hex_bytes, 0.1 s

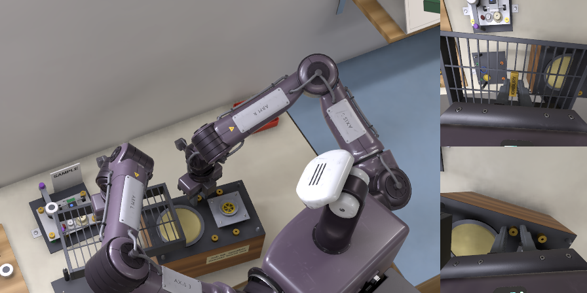R 52 1650 997, 0 100 0, 74 0 67, 25. L -141 1557 863, 0 100 0, 94 0 34, 14. Base. Camera 1802, 5 82 58, 100 -7 0

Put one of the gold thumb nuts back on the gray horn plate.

8027FA7FE800800800FFF800800800800800800FFF800800800
